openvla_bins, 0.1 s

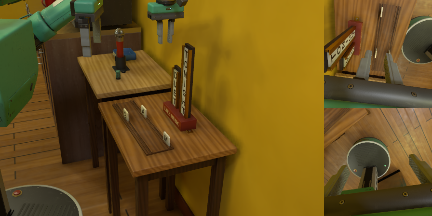R -183 -167 904, -2 88 47, -4 47 -88, 110. L 10 -231 1154, -2 88 47, -93 16 -33, 24. Base. Camera 725, 2 -88 -47

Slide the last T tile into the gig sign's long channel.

128 128 128 128 128 128 255 128 128 128 128 128 128 55 128 128 128
